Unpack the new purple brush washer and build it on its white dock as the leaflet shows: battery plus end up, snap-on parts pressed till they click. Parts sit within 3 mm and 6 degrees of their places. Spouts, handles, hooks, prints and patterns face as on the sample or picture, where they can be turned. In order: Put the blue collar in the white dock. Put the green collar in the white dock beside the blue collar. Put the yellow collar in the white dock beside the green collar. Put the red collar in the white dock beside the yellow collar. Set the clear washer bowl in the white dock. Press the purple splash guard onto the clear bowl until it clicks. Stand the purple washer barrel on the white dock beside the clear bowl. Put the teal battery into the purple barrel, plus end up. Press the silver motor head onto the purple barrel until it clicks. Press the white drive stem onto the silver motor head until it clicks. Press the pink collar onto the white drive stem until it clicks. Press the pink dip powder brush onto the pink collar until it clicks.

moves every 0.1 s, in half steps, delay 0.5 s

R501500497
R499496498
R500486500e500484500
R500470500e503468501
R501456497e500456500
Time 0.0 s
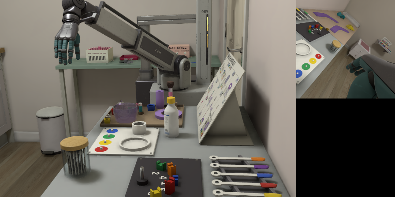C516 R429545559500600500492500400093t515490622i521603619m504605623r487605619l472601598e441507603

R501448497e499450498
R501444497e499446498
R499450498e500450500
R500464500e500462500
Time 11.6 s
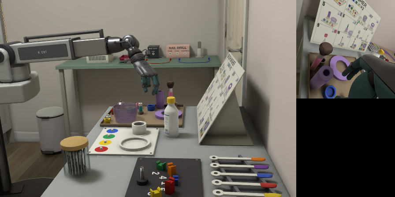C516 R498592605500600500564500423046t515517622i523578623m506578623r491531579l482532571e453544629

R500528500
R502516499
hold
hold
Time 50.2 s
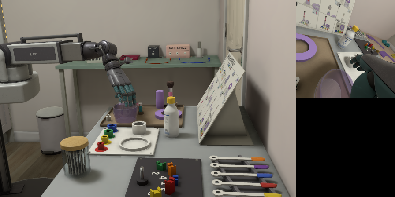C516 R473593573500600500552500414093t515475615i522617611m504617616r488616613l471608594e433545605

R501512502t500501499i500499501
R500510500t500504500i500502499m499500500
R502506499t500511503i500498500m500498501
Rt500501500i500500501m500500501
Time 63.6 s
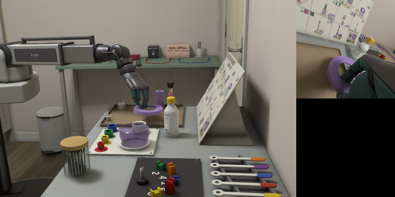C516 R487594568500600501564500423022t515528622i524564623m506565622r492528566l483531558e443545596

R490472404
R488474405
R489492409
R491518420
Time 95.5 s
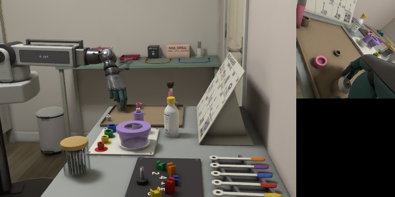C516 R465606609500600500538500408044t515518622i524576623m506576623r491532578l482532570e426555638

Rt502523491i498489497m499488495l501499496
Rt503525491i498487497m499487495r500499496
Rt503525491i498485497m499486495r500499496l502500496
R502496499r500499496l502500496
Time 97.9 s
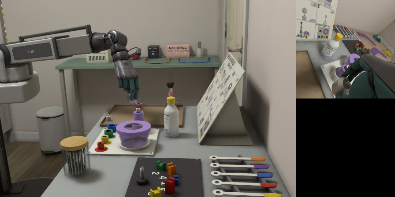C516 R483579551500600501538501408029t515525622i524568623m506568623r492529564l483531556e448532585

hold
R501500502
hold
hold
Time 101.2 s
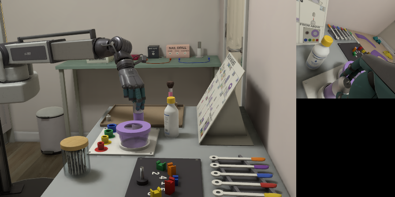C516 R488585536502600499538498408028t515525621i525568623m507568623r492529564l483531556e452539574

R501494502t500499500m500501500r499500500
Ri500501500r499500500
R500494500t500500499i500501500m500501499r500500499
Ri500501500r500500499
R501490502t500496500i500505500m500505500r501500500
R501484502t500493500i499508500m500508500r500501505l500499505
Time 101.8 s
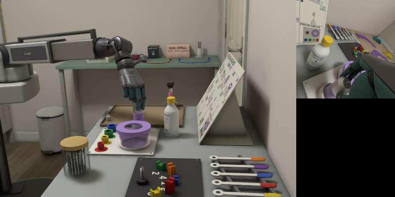C516 R488585536501600500538499408031t515523622i525569623m507569623r492529564l483531556e452538574

R501476502t500494500r500501506l500500509
R501468502l499501510
R497452507t501499501i499501500m499501500r499502508l500501508
R489444517500504500500r499502507l500501504
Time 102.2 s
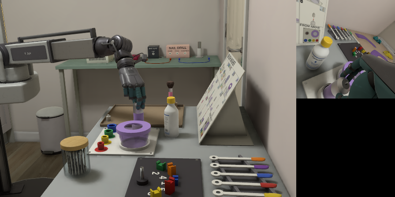C516 R488584536501600500538499408033t515522621i525571623m507571623r492529564l483531556e452537574

R468466540500510500500r499501503l500501502
R449500562500514500500t500501500r500501502l500501502
R443528570501514502500r500500501l500501502
R443546570501514502500
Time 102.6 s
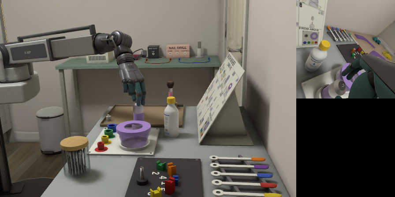C516 R488578536501600500538499408047t514516621i524578623m507578623r492530571l482531565e452531574

R444554568501516502500l500500502
R445554566501516502500
R445554566501514502500
R446556568501514502500
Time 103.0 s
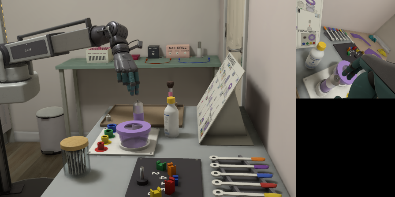C516 R480573546502600499531499405047t515516622i524578623m506579623r491531577l482532568e444529586

R449554564501514502500
R455552555501512502500
R469544537501508502500
R484534523501504502500
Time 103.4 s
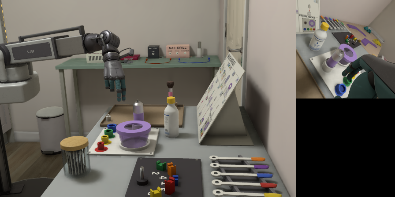C516 R467585560501600500520499402047t515517622i524578623m506579623r491531578l482532570e434539600

R495520510501502502500
R499506503
hold
hold
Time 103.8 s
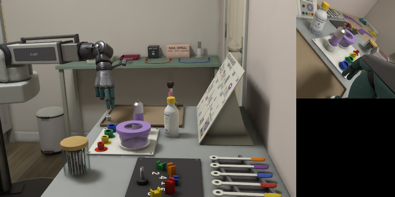C516 R456596573501600500511500401047t515517622i524578623m506579623r491531578l482532570e426548611

hold
hold
R502500499
hold
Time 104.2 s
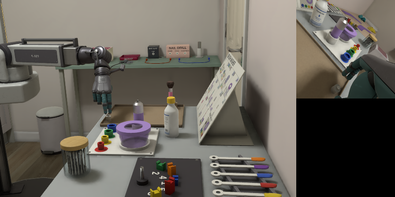C516 R455599575500600500510500400047t515517622i524578623m506579623r491531578l482532570e425550612

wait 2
R502510499t500502500i500498500m500497500
R502522499t500504500i500497500m500495500
R503528501i500495500
R503530501t500504500i500493500m500496500
R503526501t500504500m500496500
R500522500
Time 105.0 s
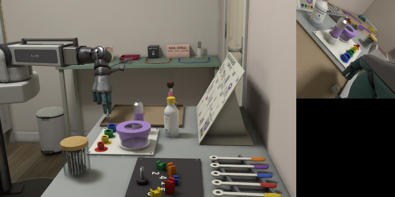C516 R455600574500600500510500400046t515517622i524578623m506578623r491531578l482532570e425551612

Ri500498500m500499500
R501504502t500510498i500495499m500495499r500499497l501500498
R503500501t500502500i500500499m500499500r500500499l500500501
Ri500502500
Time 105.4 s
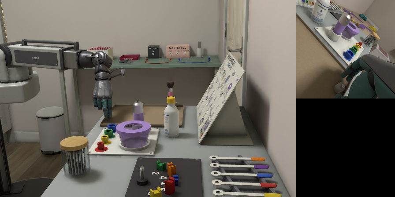C516 R455606574500600500510500400035t515522622i524571623m506572623r491531578l482532570e426555612

Rt500499501i500500501m500500501r500500501
Rt500504500i500494500m500496500
Rt500508500i500490499m500492500
Rt500510500m500490500
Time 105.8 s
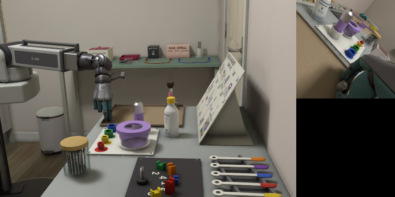C516 R455608574500600500510500400024t515528621i524567623m506568622r491531577l482532569e426557612

Rt500504500m500495500
Rt500500499i500502501m501500500
Rt500508497i499498500m500497498r500500498l501500499
Rt501516493i499494498m500492496r500499496l502499496
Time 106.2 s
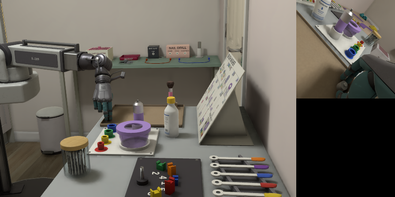C516 R455608574500600500510500400020t515530622i524564623m506565623r491531578l481532571e426557612

Rt502517493i499492498m499491496
R501496502m499491496r500499496l502500496
R502490499t501516494i498492498m499490496r500499496l502500496
R507474493i498491498r500499496l502500496
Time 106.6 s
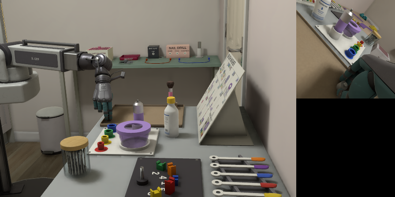C516 R455608574500600500510500400015t515533622i524562623m507562623r491531578l481532571e426557612

R515458486r500499496l501499496
R531444468r500499496l500499496
R546436449
R555436438r500499496l500500497
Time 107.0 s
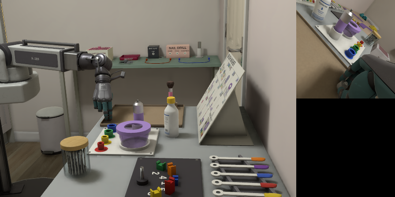C516 R455607574500600500510500400011t516535621i524561623m506562623r492530574l483531565e426556612

R557440434t501518493m500490496r500499496
R560442435r500500496
R560442435r500500497l500501499
R557444434r500500497
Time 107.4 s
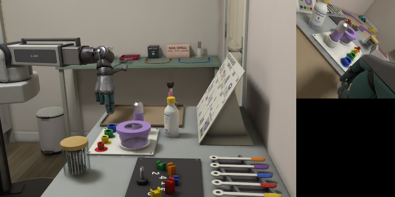C516 R461595568500600500510500400011t515534621i523560622m506561623r492529570l483530560e432547605

R559442433
R558450436
R553462439
R539488458
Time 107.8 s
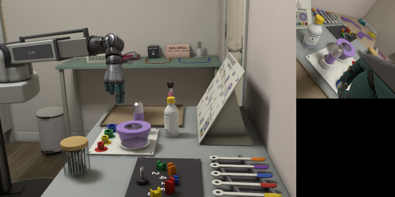C516 R473582553500600501510501400011t515535621i523560622m506561623r492528566l483530557e445536592

R524508475
R511512491
hold
R499502503
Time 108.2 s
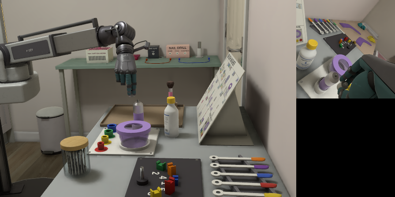C516 R485572539500600501510501400011t515535621i523560622m506561623r492528565l483531557e457526579

hold
hold
hold
R501502502497500499500
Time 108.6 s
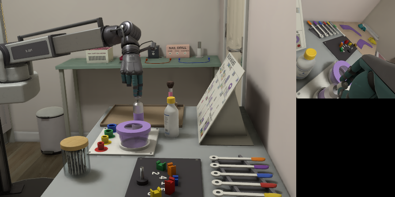C516 R488573536500600500510500400011t515535621i523560622m506561623r492528565l483531557e460527576

R502506503493500500500
R503508505493500500500
R503510505m500489495r500501498l501500500
R501510502
R501512502498500501500
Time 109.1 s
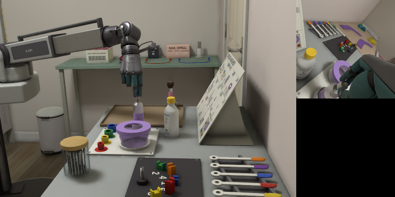C516 R488573536501600500510499400011t515535621i523560622m506561623r492528565l483531557e460528576

R501510502
hold
hold
R503508501
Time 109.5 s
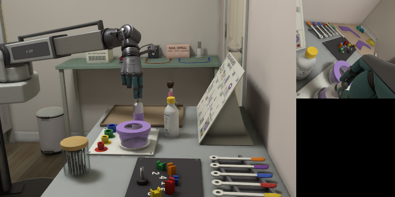C516 R488575536501600496510496401011t515534621i523560622m506561623r492529564l483531556e460530578

R503516501t503524489i498488496m499486493
R501520502t503526488m499485492
R501524502m499485493
R503524501i498487496
